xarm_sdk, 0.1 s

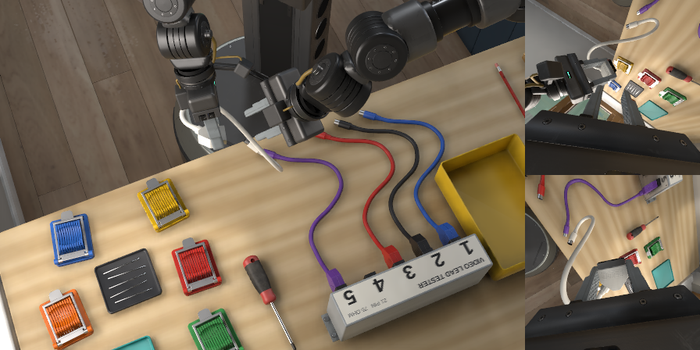R 464 177 237, 22 35 -91, 71 59 40, 46. L 458 266 340, 15 -58 -80, 49 75 -45, 33. Camera 974 600 1417, -37 -23 -90, -50 86 -2
right.set_servo_cartesian([464.4, 177.1, 236.9, 156.4, -6.7, 132.7])
right.set_gripper_position(355)
left.set_servo_cartesian([457.7, 265.6, 340.2, -150.6, 23.6, 159.5])
left.set_gripper_position(255)

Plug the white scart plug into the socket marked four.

right.set_servo_cartesian([465.2, 177.6, 248.0, 148.6, -0.7, 143.7])
right.set_gripper_position(278)
left.set_servo_cartesian([465.8, 251.2, 338.7, -149.0, 25.6, 158.6])
